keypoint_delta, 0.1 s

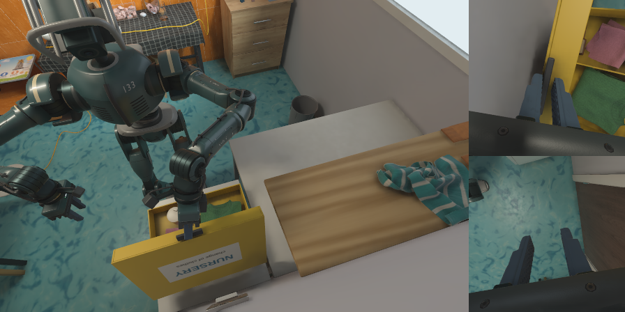R -549 709 198, 4 99 -14, 26 -14 -95, 35. L -139 585 109, -12 85 -51, -25 47 85, 13. Base. Camera 1730, -2 86 50, 100 3 0

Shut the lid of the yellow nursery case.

R500500500 L494512531496494489495491491 B500500500
